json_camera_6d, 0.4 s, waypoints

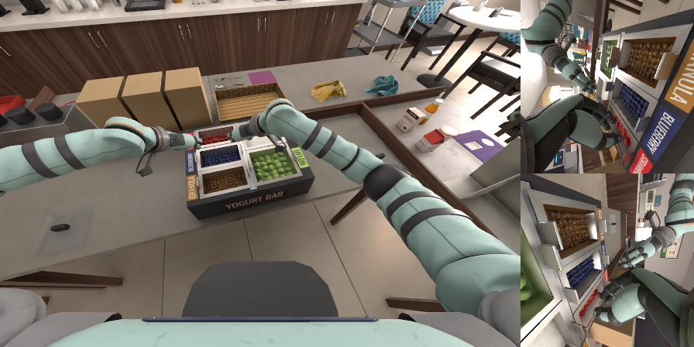R -69 -122 592, -17 -10 98, -97 22 -15, 14, tips 12 26 105, 17 52 105, 4 53 106. L -227 -88 568, -16 -2 99, -96 22 -15, 14, tips 13 -26 105, 20 -53 105, 5 -53 105. Base. Head 0 50. Camera 607, 0 -56 -83
{"right": {"position": [-0.069, -0.122, 0.592], "rotation": [0.199, 0.971, 0.135, -0.965, 0.218, -0.145], "gripper": 0.014, "thumb": [0.012, 0.026, 0.105], "index": [0.017, 0.052, 0.105], "middle": [0.004, 0.053, 0.106]}, "left": {"position": [-0.227, -0.088, 0.568], "rotation": [0.212, 0.976, 0.054, -0.964, 0.218, -0.152], "gripper": 0.014, "thumb": [0.013, -0.026, 0.105], "index": [0.020, -0.053, 0.105], "middle": [0.005, -0.053, 0.105]}, "base": [0.000, 0.000, 0.000], "head": [0.000, 0.874]}

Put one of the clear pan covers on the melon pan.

{"right": {"position": [0.075, -0.123, 0.616], "rotation": [-0.081, 0.991, 0.105, -0.995, -0.087, 0.049], "gripper": 0.030, "thumb": [0.012, 0.018, 0.105], "index": [0.017, 0.060, 0.105], "middle": [0.004, 0.061, 0.106]}, "left": {"position": [-0.254, -0.117, 0.453], "rotation": [0.171, 0.985, 0.031, -0.978, 0.173, -0.114], "gripper": 0.014, "thumb": [0.012, -0.026, 0.105], "index": [0.020, -0.053, 0.105], "middle": [0.005, -0.052, 0.105]}, "base": [0.000, 0.000, 0.000], "head": [-0.002, 0.873]}
